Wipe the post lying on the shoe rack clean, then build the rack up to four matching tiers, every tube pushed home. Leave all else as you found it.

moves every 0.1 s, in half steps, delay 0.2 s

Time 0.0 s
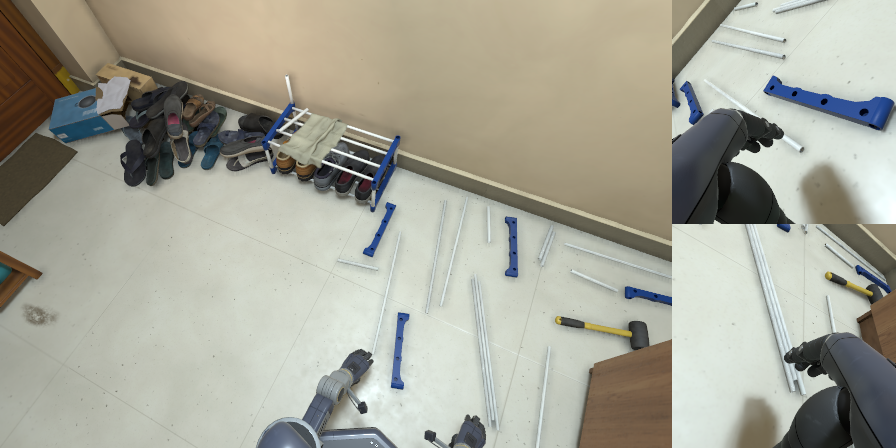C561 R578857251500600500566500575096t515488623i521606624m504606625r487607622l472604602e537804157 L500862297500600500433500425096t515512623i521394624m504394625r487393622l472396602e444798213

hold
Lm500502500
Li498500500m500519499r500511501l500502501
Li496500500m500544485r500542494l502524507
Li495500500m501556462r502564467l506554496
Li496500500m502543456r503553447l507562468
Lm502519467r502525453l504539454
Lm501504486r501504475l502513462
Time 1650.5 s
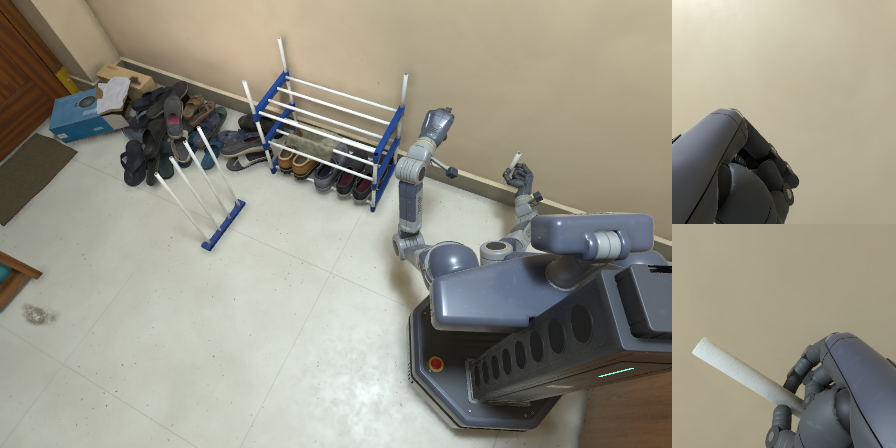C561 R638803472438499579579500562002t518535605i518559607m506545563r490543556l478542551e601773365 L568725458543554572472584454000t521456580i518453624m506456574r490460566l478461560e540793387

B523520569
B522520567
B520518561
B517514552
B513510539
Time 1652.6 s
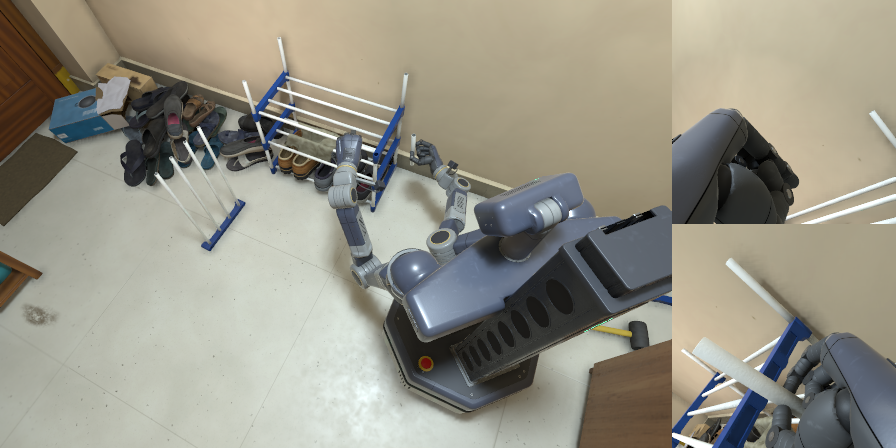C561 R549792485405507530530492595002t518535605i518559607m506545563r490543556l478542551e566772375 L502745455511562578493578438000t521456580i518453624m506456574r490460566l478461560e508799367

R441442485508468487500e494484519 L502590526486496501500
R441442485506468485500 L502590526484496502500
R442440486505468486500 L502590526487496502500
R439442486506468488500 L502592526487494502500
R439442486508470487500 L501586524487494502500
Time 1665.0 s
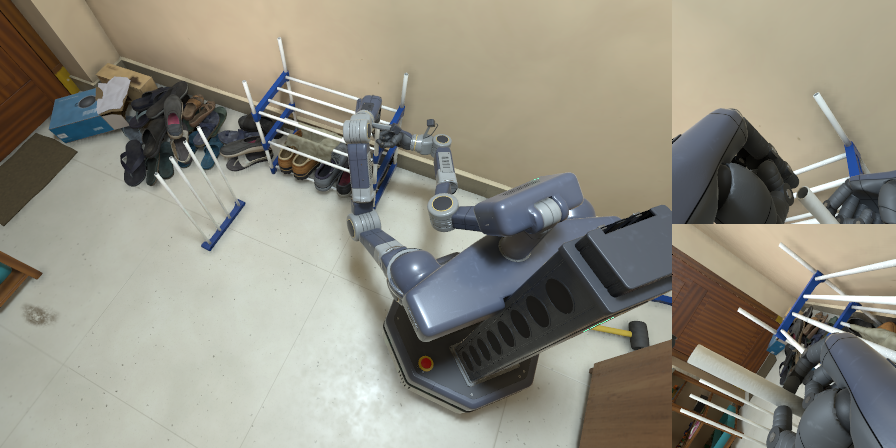C561 R516771479407498463463509593002t517535606i518559607m506545563r490543556l478542551e566760398 L519741480517589541483544412000t521456580i518453624m506456574r490460566l478461560e506771395

L498506501
L495514504
R502500499498500501500 L497518502
L500516500
L502512499
L499508498
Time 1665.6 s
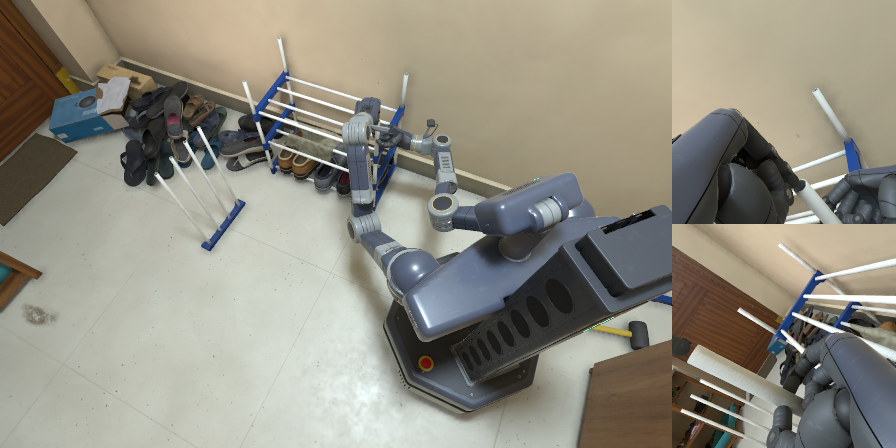C561 R516771479407497463463509592002t517535606i518559607m506545563r490543556l478542551e566760398 L518744480517589541483544412000t521456580i518453624m506456574r490460566l478461560e506773394

hold
R499496498 L502504499i499499500
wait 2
R502496499 Li499498501
hold
Rt504516491i503484491
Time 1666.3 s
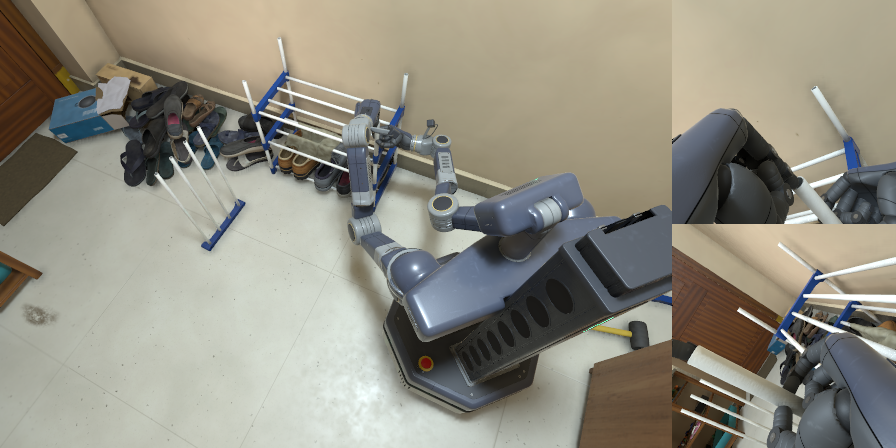C561 R516771479407497463463509592002t517535606i518559607m506545563r490543556l478542551e566760398 L518745480517589542483545412000t521456580i517453624m506456574r490460566l478461560e506775393

Rt502508496i501492496
Rt500499500i500499500 L500506500
Rt500498500i500501500 L502506499
Rt500497501i500502500 Li500501500
R506498501t500496500i499503499 L504506499
R516500505t500493499i499508500m500499504r500499502l500499501
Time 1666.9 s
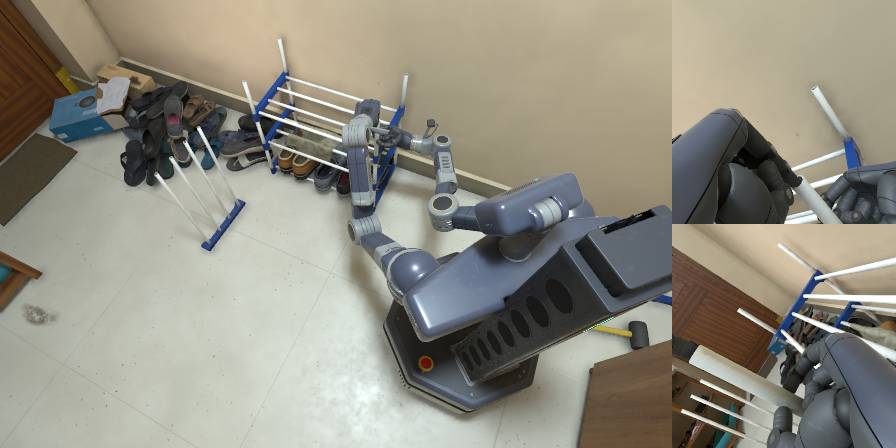C561 R516771479407497463463509592004t516533606i518561607m506545563r490543556l478542551e566760398 L518745480517589542483545412000t521456580i517451625m506456574r490460566l478461560e506775393

R531502511t500493500i498509500m500499506r500498506l500500503 L504508499
R545502516i499507500m500500507r500499504l500499504 L502512499
R552500519504500499500i500502500m500500506r500497504l501498506 L502516499
R552500516509500496500m500500505r501498504 L502518499
R550498510514502489500t500499500m500500504l500500503 L502520499497500500500i500502499
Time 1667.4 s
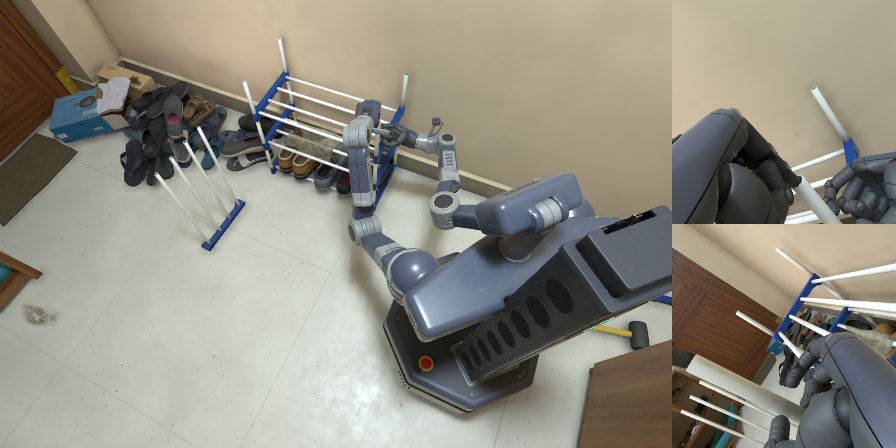C561 R522771482407497463463509592017t516525606i517570607m506544568r490541560l478541554e568761401 L518746480517589542483545412000t521456580i517451625m506456574r490460566l478461560e506775393

R547496502521504484500r500500502l500500502e505504506 L500520500
R543494497528504481500r500500502 L500520500
R542492496530502480500r499501502 L500522500i499500500
R541494494529504478500 L500524500i500499500
R541494494530504480500r500501501 L501526502
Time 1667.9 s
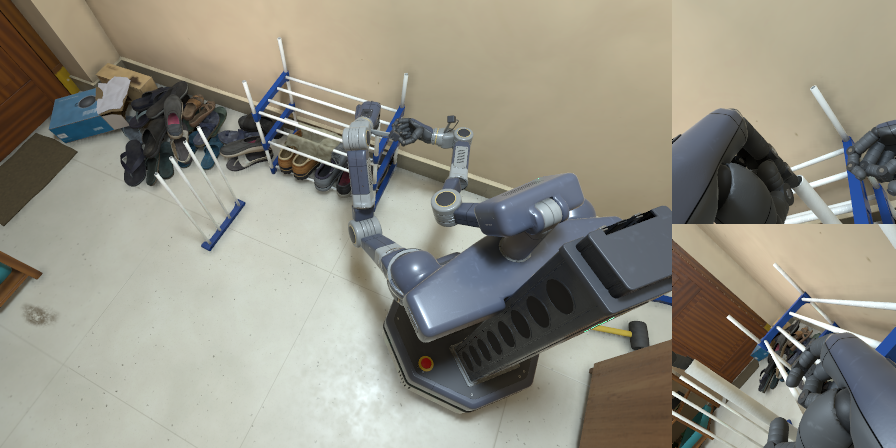C561 R536770484407514466466497594018t516524606i517570607m506544574r490539564l478540559e570763404 L518747480518589543483546413000t521456580i517452624m506456574r490460566l478461560e506777392

R541494494531504479500 L503524500i500502499
R542492496531504479500 L503524500i500503499
R541492494530504480500 L501524502
R541494494530504480500e506514498 L500524500
R540496493530504480500e506514498
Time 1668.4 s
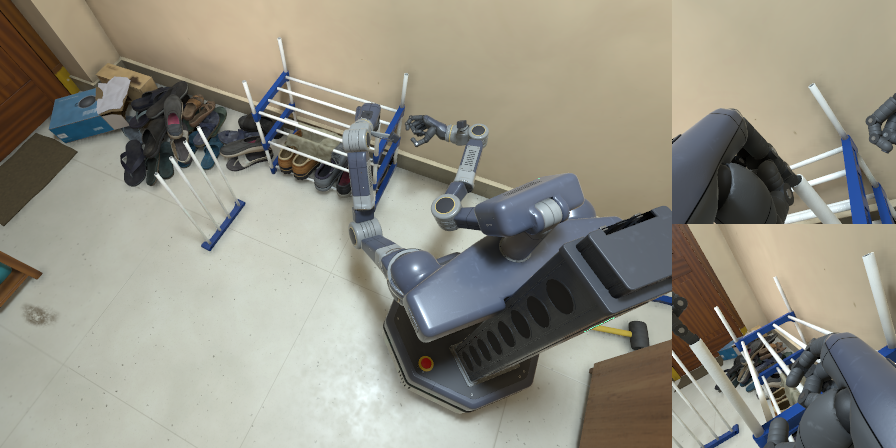C561 R547770483412541478467477591018t516524606i517570607m506544574r490540566l478539559e572768402 L518749480518588543483546413000t521456580i517451625m506456574r490460566l478461560e507778391

R540496493529504478500
R541496494529504478500 L501520502
R541494494531504479500
R540496493531502479500
R540496493530502480500
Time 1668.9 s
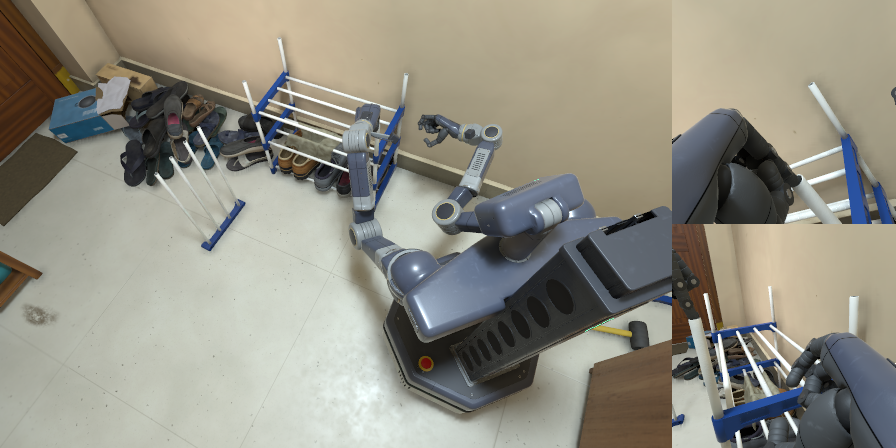C561 R559769482422562497464459584018t516524606i517570607m506544574r490540566l478539559e574773401 L518749480518588543483546413000t521456580i517451625m506456574r490460566l478461560e507779391

R540496493530504480500
R540496493529504478500e511520492
R538498494529504478500
R538498494530504480500
R538498491530504480500 Li500501499
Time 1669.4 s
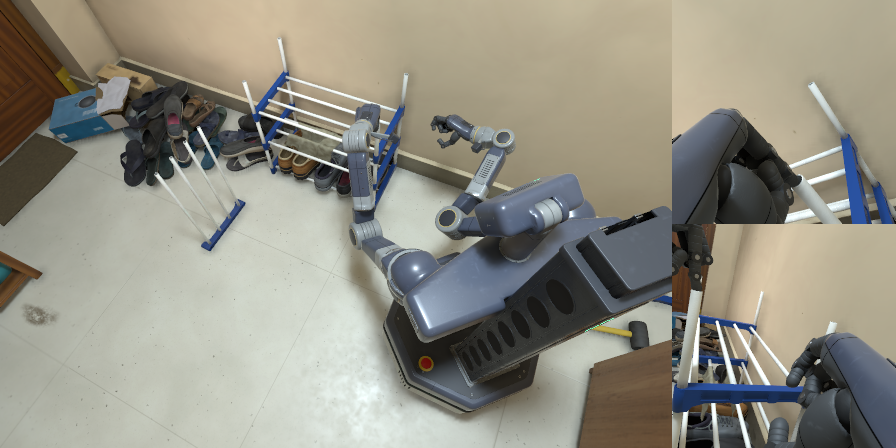C561 R571769481436575520456444570018t516524606i517570607m506544574r490540566l478539559e578780399 L518749480518589543483546413000t521456580i517451625m506456574r490460566l478461560e507779391

R537498492528504481500
R529500495522504483500
R522500496516502488500 Li500499500
R513498498508500494500
R504500499503500498500
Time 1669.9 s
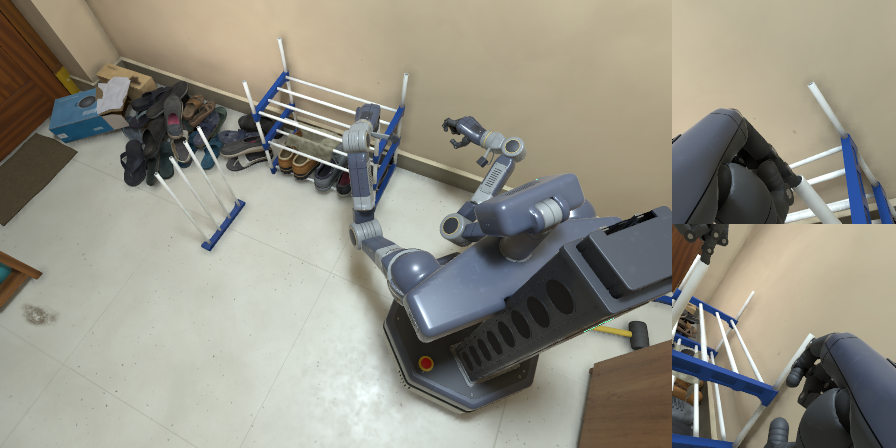C561 R581768480452577542447436556018t516524606i517570607m506544574r490540566l478539559e583787396 L518749480518589543483546413000t521456580i517452624m506456574r490460566l478461560e507779391

Li500498500
hold
Li499498500
Li499498500
Li499498500
R498502501 Li499498500
Li499498500
